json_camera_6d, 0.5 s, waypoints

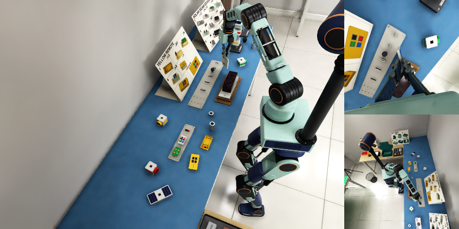R 350 -388 1702, 8 63 78, 94 -30 15, 6. Base. Camera 2036, -8 -63 -77
{"arm": {"position": [0.350, -0.388, 1.702], "rotation": [-0.332, -0.718, 0.612, 0.940, -0.304, 0.153], "gripper": 0.006}, "base": [0.000, 0.000, 0.000]}

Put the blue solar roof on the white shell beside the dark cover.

{"arm": {"position": [0.402, -0.339, 1.666], "rotation": [-0.875, -0.325, 0.359, 0.477, -0.705, 0.524], "gripper": 0.000}, "base": [0.000, 0.000, 0.000]}
